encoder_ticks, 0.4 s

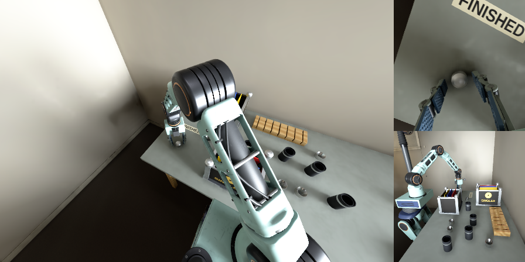R joints -61 49 -4 89 4 41 15, 318 476 33, 1 1 -100, 66 -75 0, 60. Torso joints 389. Base. Head 28 52. Camera -14 170 699, 54 29 -79, 47 -88 0
1351,2611,2007,3062,2096,2514,2214,60,389,0,0,2048,2366,2640

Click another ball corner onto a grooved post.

1346,2612,2004,3060,2092,2516,2219,20,389,0,0,2048,2366,2640
